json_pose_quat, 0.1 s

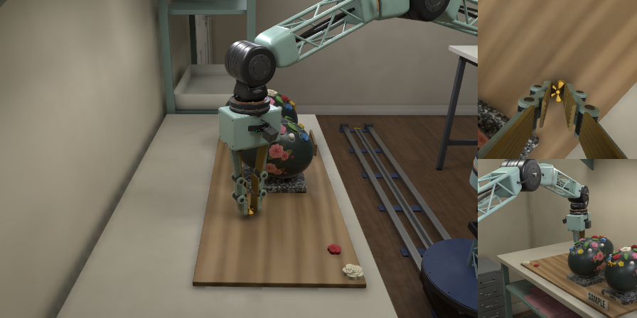R 975 524 909, 0 0 -100, 86 50 0, 23. Base. Camera 966 1412 1446, 3 -90 -43, -100 -3 -1
{"arm": {"position": [0.975, 0.524, 0.909], "rotation": [0.000, -0.498, -0.867, 0.000], "gripper": 0.023}, "base": [0.000, 0.000, 0.000]}

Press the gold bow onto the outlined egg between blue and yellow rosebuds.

{"arm": {"position": [0.970, 0.524, 0.945], "rotation": [-0.019, -0.513, -0.858, -0.010], "gripper": 0.018}}
